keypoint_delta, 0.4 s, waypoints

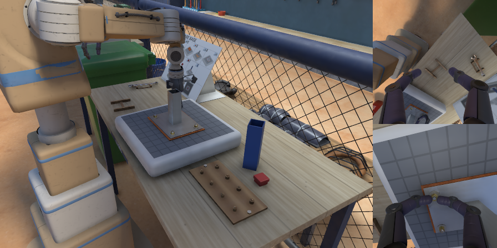R -42 518 1024, 0 100 0, 29 0 -96, 7, tips 0 -13 130, 0 11 130. L -432 348 1264, 0 100 -1, 31 0 95, 57, tips 0 37 146, 0 -36 146. Base. Camera 599, 0 50 87, 100 1 0

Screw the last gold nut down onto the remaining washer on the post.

R501500501482500496518500503t500497500i500504500 L500500500t500500500i500500500
